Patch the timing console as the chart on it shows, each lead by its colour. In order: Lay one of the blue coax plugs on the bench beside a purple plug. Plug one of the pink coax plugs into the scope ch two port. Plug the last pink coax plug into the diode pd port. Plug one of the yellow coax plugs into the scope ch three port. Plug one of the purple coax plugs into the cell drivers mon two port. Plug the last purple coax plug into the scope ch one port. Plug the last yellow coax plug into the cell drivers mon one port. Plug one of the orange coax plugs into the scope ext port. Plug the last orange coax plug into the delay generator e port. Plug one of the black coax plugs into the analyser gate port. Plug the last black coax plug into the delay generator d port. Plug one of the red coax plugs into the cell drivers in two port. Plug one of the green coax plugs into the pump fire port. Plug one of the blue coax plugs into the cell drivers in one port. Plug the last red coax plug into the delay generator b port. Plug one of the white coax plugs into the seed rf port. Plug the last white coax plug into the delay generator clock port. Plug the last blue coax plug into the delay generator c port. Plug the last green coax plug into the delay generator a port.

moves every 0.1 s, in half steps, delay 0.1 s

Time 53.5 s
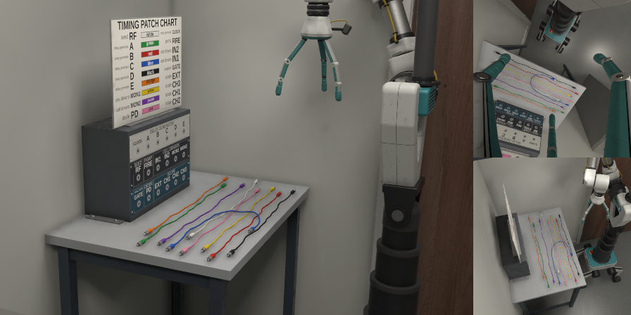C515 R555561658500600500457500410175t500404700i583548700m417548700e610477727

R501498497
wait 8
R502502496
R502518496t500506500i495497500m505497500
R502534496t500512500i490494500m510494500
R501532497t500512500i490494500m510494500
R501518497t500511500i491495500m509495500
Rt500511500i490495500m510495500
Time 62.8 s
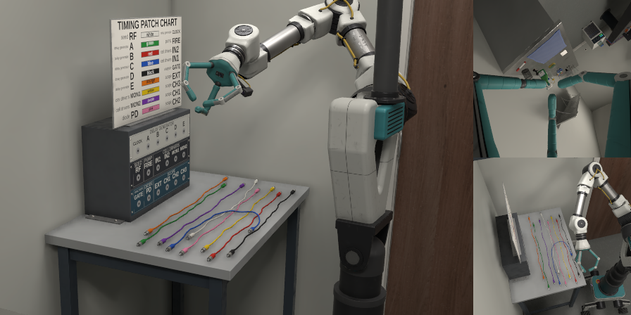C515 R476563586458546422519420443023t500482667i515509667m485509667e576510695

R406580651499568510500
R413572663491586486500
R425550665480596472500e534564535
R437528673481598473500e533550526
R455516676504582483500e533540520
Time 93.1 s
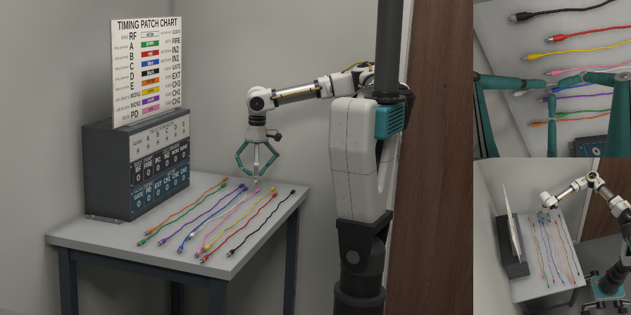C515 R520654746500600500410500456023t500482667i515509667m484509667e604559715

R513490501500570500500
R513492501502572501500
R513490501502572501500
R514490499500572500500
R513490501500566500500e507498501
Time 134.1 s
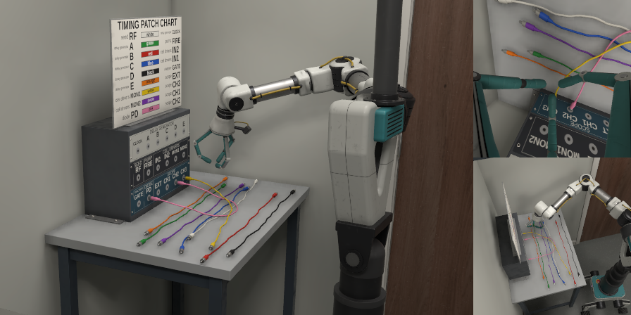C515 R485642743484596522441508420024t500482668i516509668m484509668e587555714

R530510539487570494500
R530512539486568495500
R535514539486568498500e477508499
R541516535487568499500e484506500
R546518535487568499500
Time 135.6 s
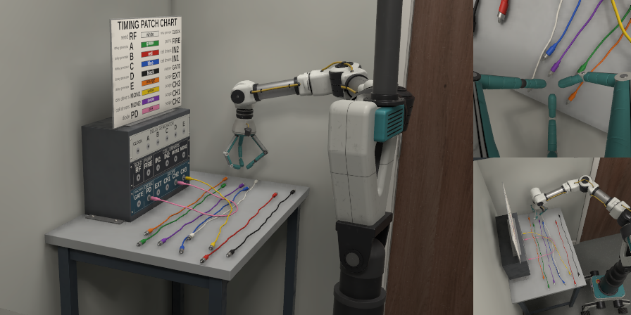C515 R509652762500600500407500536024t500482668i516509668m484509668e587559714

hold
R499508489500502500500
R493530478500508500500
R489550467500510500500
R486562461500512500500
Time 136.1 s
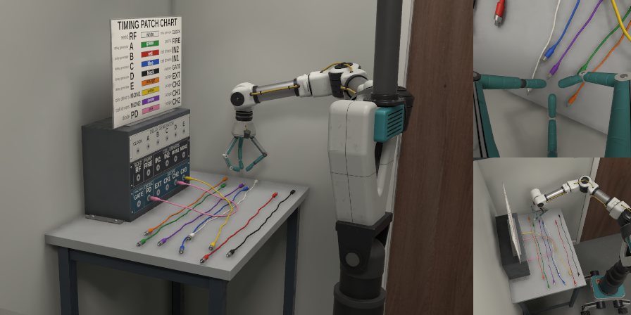C515 R509655761500600500408500538024t500482668i516509668m484509668e587560714

R489558467500510500500
R493550478
R498538487
R499528492
R500516494
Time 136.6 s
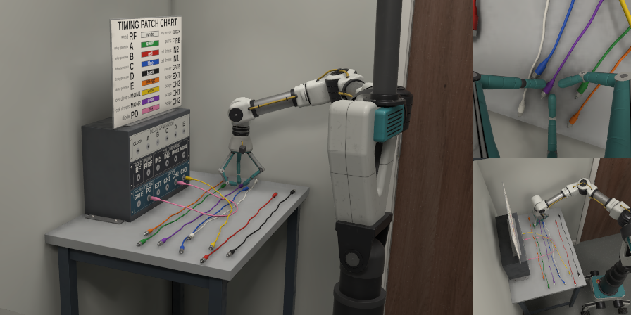C515 R507666756500600500410500543024t500482668i516509668m484509668e585565714

hold
hold
hold
Rt500506500i495497500m504497500
hold
Rt500505500i495497500m504497500
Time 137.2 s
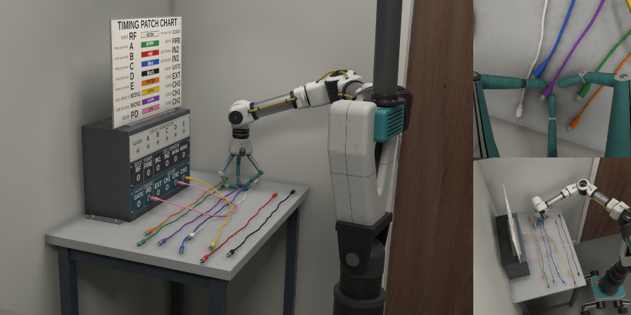C515 R507668756500600500410500543021t500484668i515509668m485509668e585566714

Rt500499500i495497500m500500499
Rt500503498i498498498m503498498
Rt500507496i495496496m507496496
Rt500510495i492495494m510494495
Rt500509495
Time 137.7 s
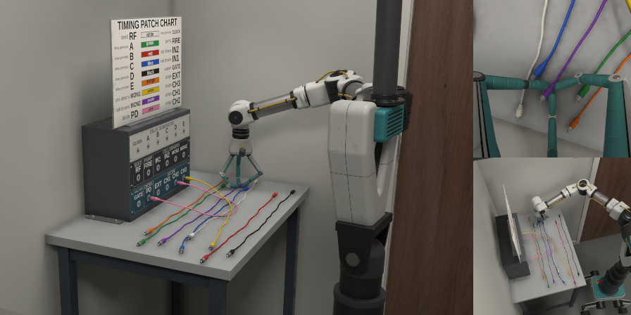C515 R507668756500600500410500543011t500487667i509506667m490507667e585566714

Rt500509495m507493496
hold
Ri495494497
hold
hold
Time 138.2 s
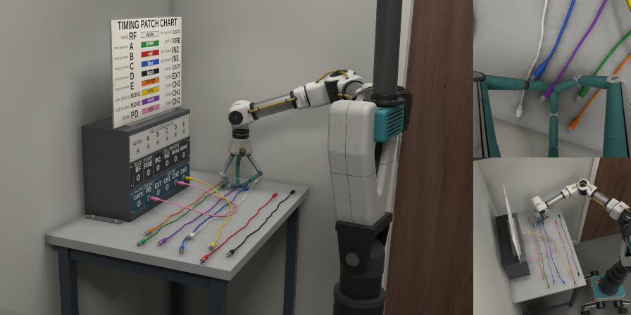C515 R507668756500600500410500543007t500488667i505506665m494507666e585566714

R503482497500498500500t500514492i490491492m511490491e494494500
R500466497501496498500t500520487i482487486m518486485e496486499
R497444497503486497500t500521487i482487486e496478499
R491428498504476495500m518485485e489472498
R481416497505464494500i482486486
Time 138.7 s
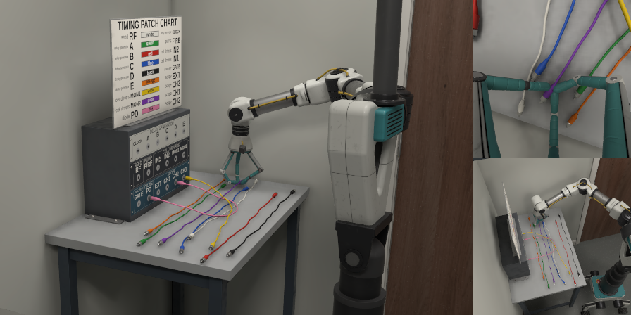C515 R507664756500600500409500541005t500490665i504506665m495508666e585563714

R473406498508452491500
R463400497509442489500
R459400496511436488500
R458404493511434491500
R461414490512434492500
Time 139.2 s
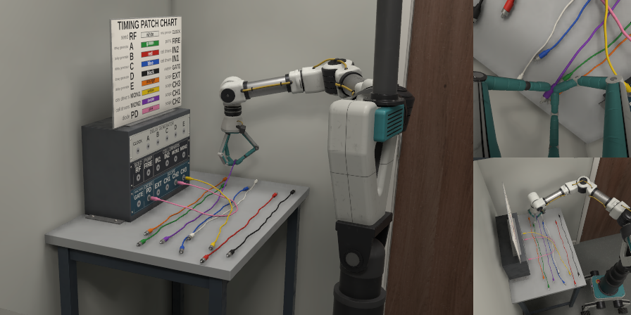C515 R501645756505600506400505507005t500490665i504506665m495508666e580556713

R468430485514434493500e490474494
R472450484515434495500e498476496
R480472477517434496500
R483484474515432498500
R488494471516432500500
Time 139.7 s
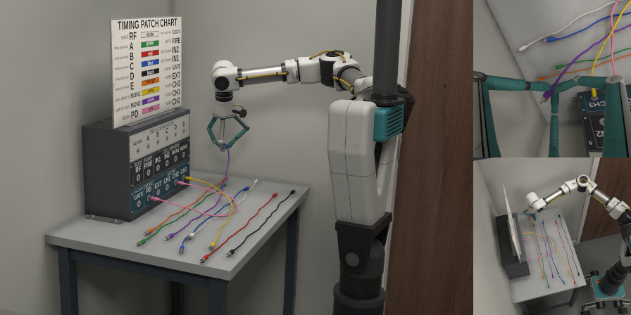C515 R494632755504598519409511461005t500490665i504506665m495508666e579550712

R487494470514432502500
R485496468514434502500
R481494467513434503500e536502505
R475496468514434505500
R467496468513432506500
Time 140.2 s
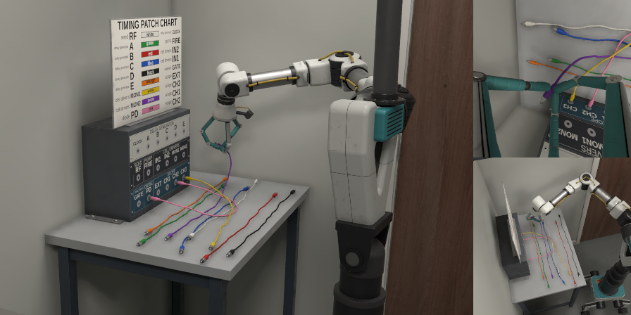C515 R490631750492596528438517424005t500490665i504506665m495508666e586551713

R457498470512434508500
R447500475511436509500
R444508483509446508500
R444520488508456507500
R448534499505472507500
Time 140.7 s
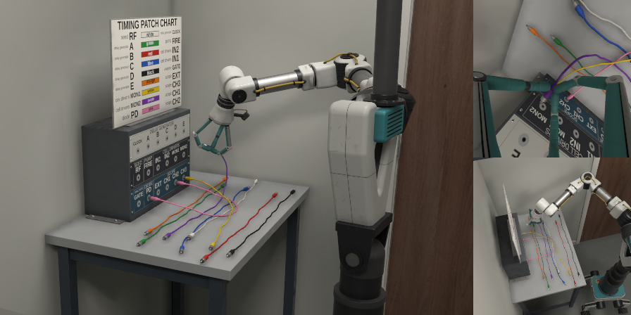C515 R479631745473592528477523405005t500490665i504506665m495508666e589553714

R452544506502484504500e462516498
R460546510
R467540508
R479526506
hold
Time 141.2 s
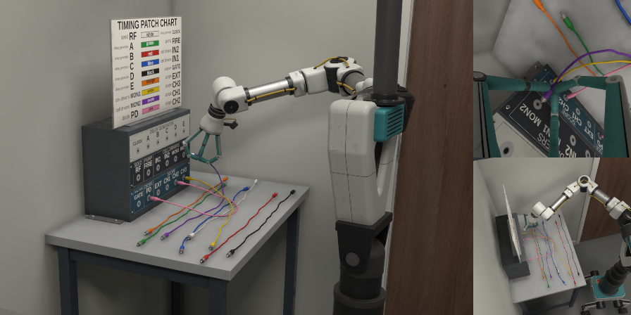C515 R469640746468591526490524403005t500490665i504506665m495508666e582556713

R498500499
hold
hold
hold
R497496497t500516491i485488489m514486489
R493496499501502498500t500514493i488489491m512488491
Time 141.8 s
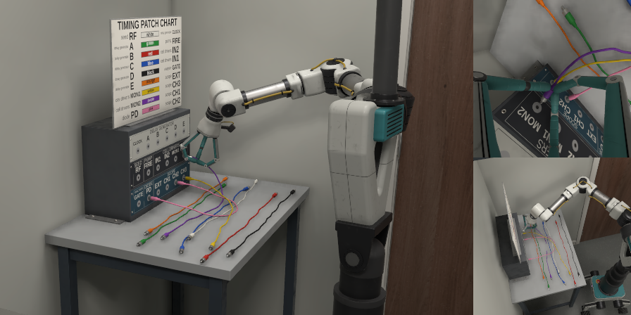C515 R467642747467591526489524403005t500490665i504506665m495508666e580557713

R489496501t500512494i490490492m510489492
R487496499t500511494i491491493m508490493
R489494498t500511495i492492494m507490494
R490492499t500510496i493492495m506491495
R493490499i494493495
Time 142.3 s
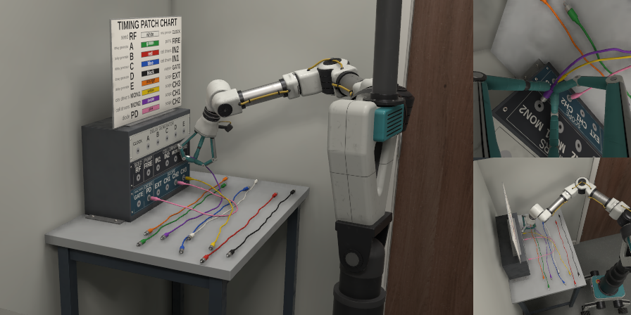C515 R465642747468591527489524404005t500490666i504506666m495508666e578557713

R494490500
R496486502502500501500t500510495i494493495m505492495
R499484502502500504500
R500480500
R498478496502500504500
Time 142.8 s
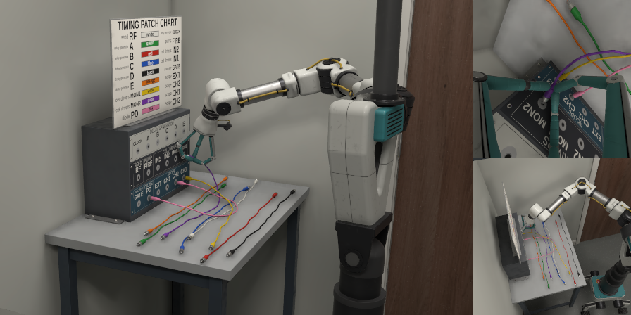C515 R464640748468591527489525404006t500490666i505506666m496509666e577556712

R498478490502498504500t500509496i494494496
R496480486505494504500m503491496
R493484483506490502500
R492488482507488504500
R490492484509488508500
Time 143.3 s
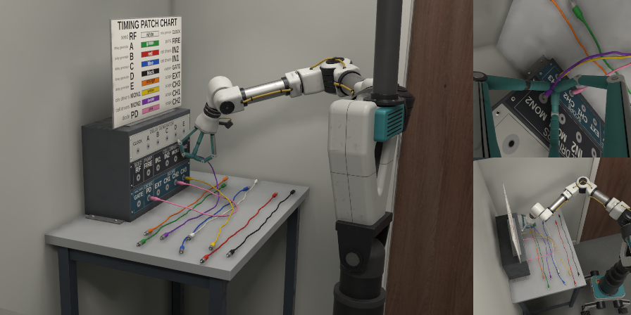C515 R464638747465589528491526404006t500489667i506506666m496509667e580556713

R491494486509490514500
hold
R494496492
hold
hold
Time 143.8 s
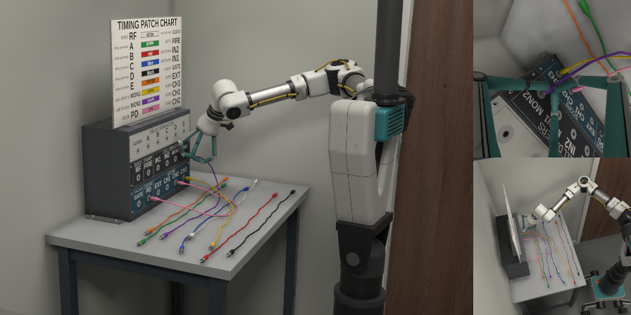C515 R463637745458586530494531405006t500489667i505507666m496508667e583558714

hold
hold
R492494493t500515491i488489491m511488490
R491494492t500522485i480484483m519483482
R488494492t500524483i478483481m521482480
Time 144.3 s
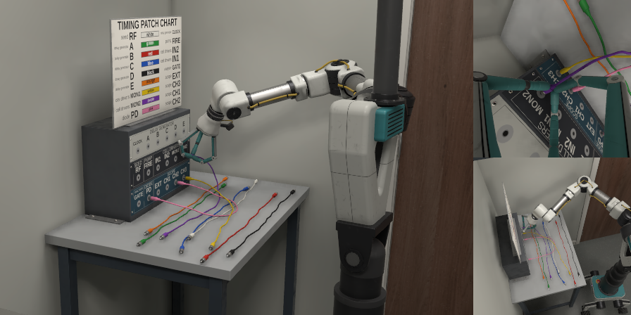C515 R463637745458585530494531405006t500489667i505507666m496508667e584558714

R485494493
R482494493t500523484m520482481
R480492493
R480492493
R478492494
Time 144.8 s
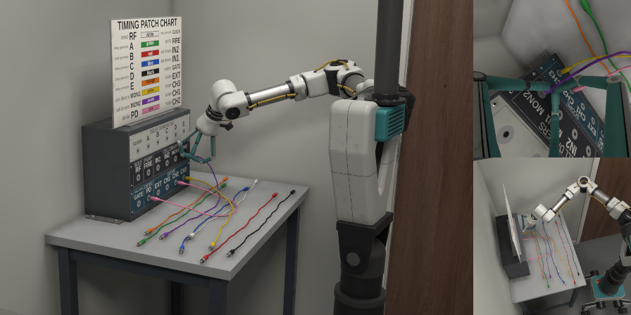C515 R462637746458586530494531405006t500490665i506507666m497509666e582558713

hold
hold
hold
R487492491t500522486m520483482
R489492488t500516490i484486487m513487487e498494499
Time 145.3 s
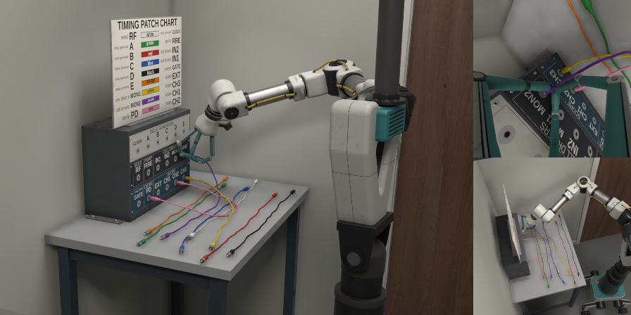C515 R462637746458585530493531405006t500490665i506508666m497509666e581558713

R492494488t500502498i498495496m500495496e501492498
R496492486t500493502i509501501m490501501
R502490486t500492503i511502502m488502502
R512490486498502499500t500493502i512502503m489502502
R523480486494508498500t500496501i505502501m491501502
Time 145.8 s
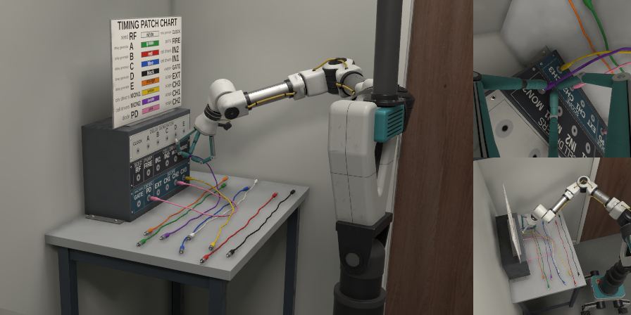C515 R461636744457585530495531405019t500482668i515508667m490509666e582556713

R530470481488516495500t500499500i500501500m493500501
R538452475481522491500t500501500i498500500m498500501
R543442466475524489500m501500500
R544444443473514485500t500501500
R540458421475502483500
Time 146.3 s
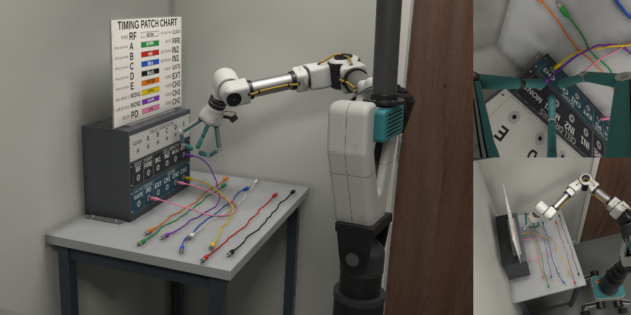C515 R468629739465590525483520403025t500481668i516509667m483509668e585553713

R529486390480484483500e500480497
R518510367486468483500
R501528352492458482500
R488534346495452485500
R472538346496448483500e434498488
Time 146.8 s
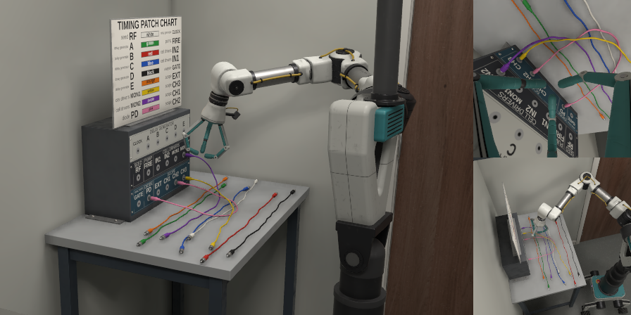C515 R473629714473596510501510401024t500482668i516509667m484509667e585549713

R463540348496446483500e418498482
R454540349498446485500e399498473
R450540350499446483500e390502465
R450540348500446484500
R453540347502446486500
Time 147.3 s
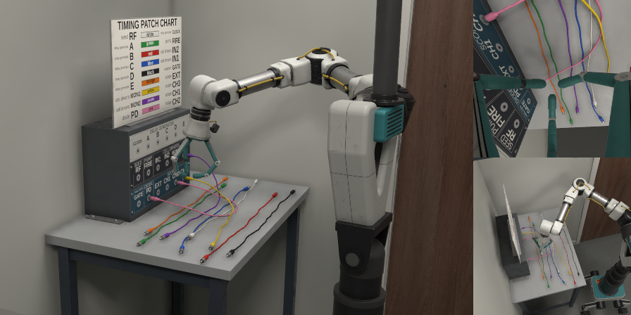C515 R465638682483599500540506409024t500482668i516509667m484509667e567549708

R458540347502446486500e387514444
R464540349505448486500e389516438
R470538357506450487500e395516432
R475536364505452488500e404518430
R479532375506456490500e413516429
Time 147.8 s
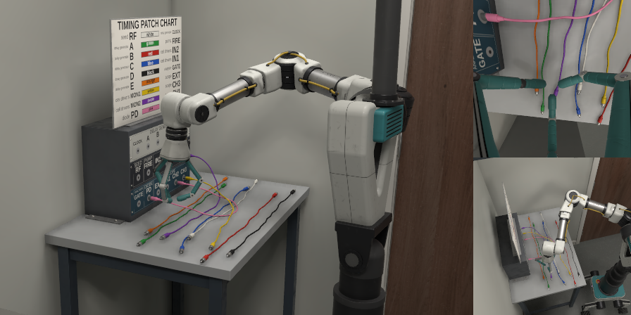C515 R458647651495600498572502430024t500482668i516509667m484509667e542551696

R479528387505460491500e424514432
R487522420e449516453
R493508459501486498500
hold
hold
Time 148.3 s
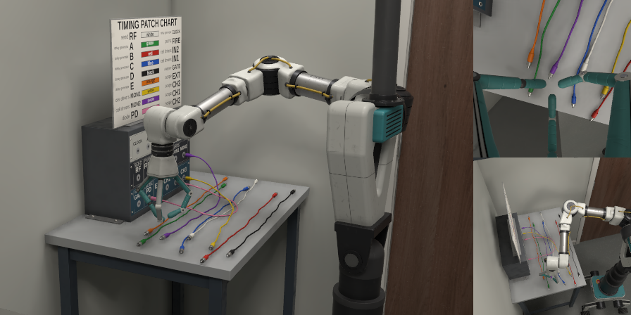C515 R455652634500600501585500448024t500482668i516509667m484509667e527554684

hold
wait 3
R501500498
hold
hold
hold
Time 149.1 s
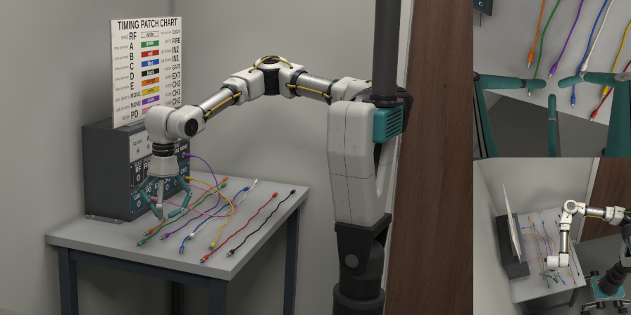C515 R455652634500600500585500448024t500482668i516509667m484509667e528554684

R506522508500498500500e503508503
R513544519500494500500
R516560527500492500500
R517562526500492500500
R511554518
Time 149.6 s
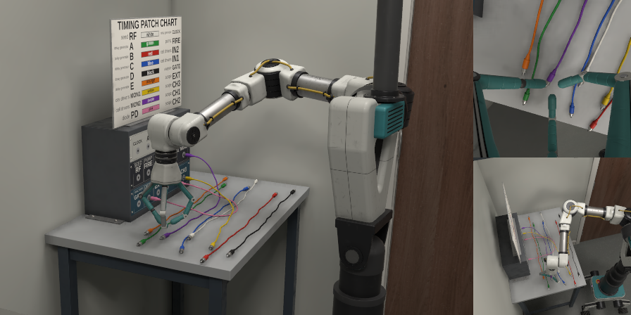C515 R456659637500600500587500451024t500482668i516509667m484509667e529556685

R506542508
R503530500
R501520498
R501512498
hold
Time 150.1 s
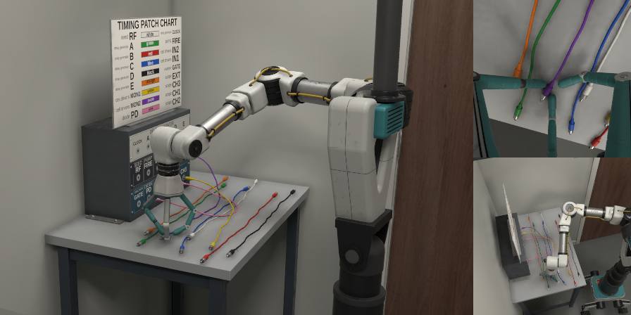C515 R458667639500600500588500452024t500482668i516509667m484509667e529562686

hold
hold
R501498496500490500500
R501498496500482500500
R501498496500482500500
R501498496
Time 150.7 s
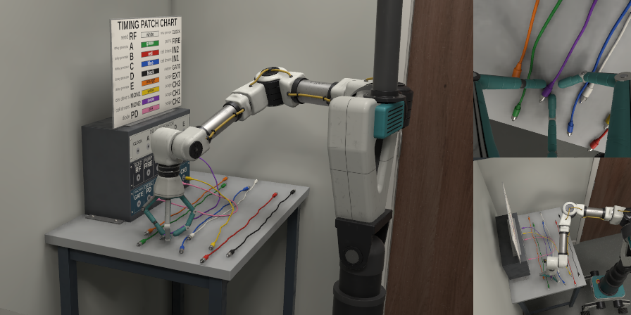C515 R458668639500600500590500456024t500482668i516509667m484509667e529562686

hold
hold
Rt500503500i498498500m502499500
Rt500505500i496497500m504497500
Rt500505500i496498500m504497500
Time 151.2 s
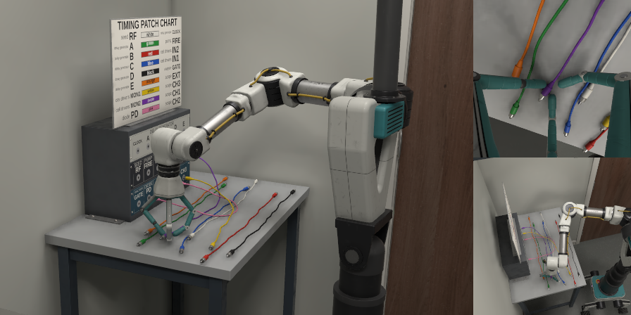C515 R458668639500600500592500460023t500482668i515509667m484509667e529562686

Rt500505500i496498500m504497500
Rt500499500i496498500m499500500
Rt500502499i498499499m502499499
Rt500506497i495497497m506496497
Rt500509495i493495495m510494495
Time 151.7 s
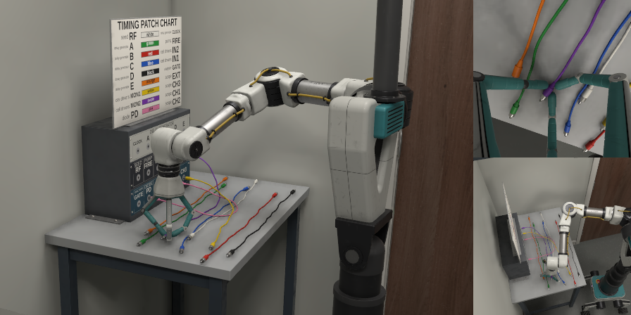C515 R458668639500600500592500460014t500486668i510506668m487507668e529562686

Rt500509495i492494495m509494495
Rt500509495m508494495
hold
hold
Rt500507497i496495497m503494497
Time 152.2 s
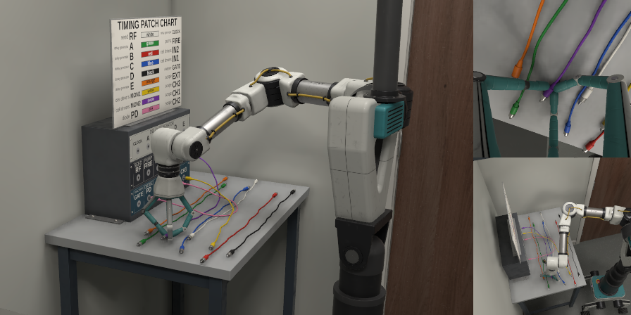C515 R458668639500600500592500460007t500488666i506506666m494507666e529562686

Rt500502498i502498499m498497499
Rt500496500i508502501m492500501
Rt500494501i510503502m490502502
Rt500495501i509503502m491502502
Ri504502501
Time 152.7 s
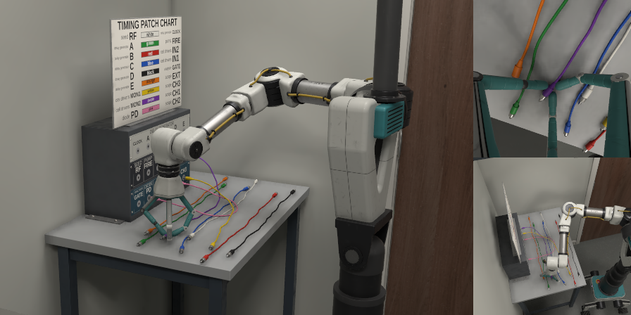C515 R458668639500600500592500460017t500484667i513508666m488508667e529562686

Ri501500500m499501500
Ri499500500m501500500
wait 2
Rt500505500i496498500m505497500
hold
Rt500505500i496497500m505497500
Rt500499500i496497500m501500500
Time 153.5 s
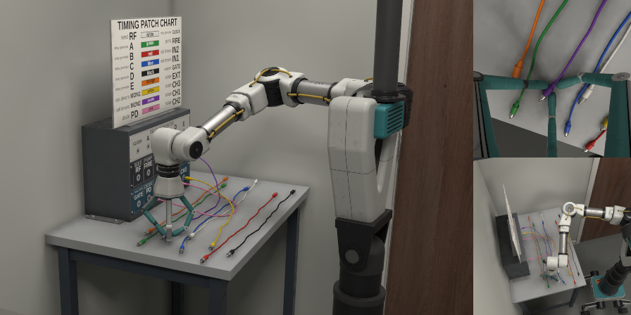C515 R458668639500600500592500460015t500486668i512507667m488507668e529562686

Rt500499500i496497500m500500499
Rt500503499i498499499m503498498
Rt500507497i496498497m507496496
Rt500510495i493496495m510494495
Rm508494495
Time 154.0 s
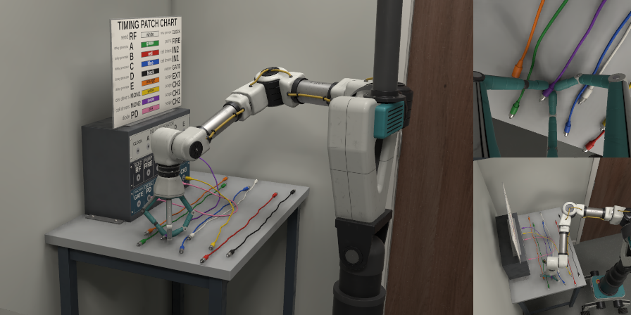C515 R458668639500600500592500460009t500487667i508506666m492507666e529562686

Rt500509496i495495497m506493496
hold
hold
R500484497500502500500t500514491i490491492m511488491
R501468498500504500500t500521485i482486485m519484483e506476505
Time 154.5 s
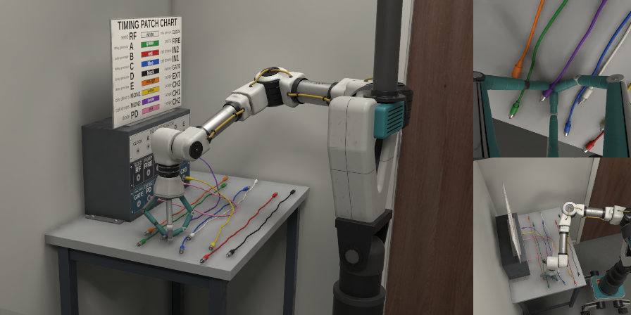C515 R458668639500600500592500460006t500488667i506506666m495507666e529562686

R502444507500510503500t500523484i480485484m520482482
R504426520498516506500t500521486i480485484
R506408542495526509500t500520488
R509396566494536510500m519481482
R512388587494544513500e585446558
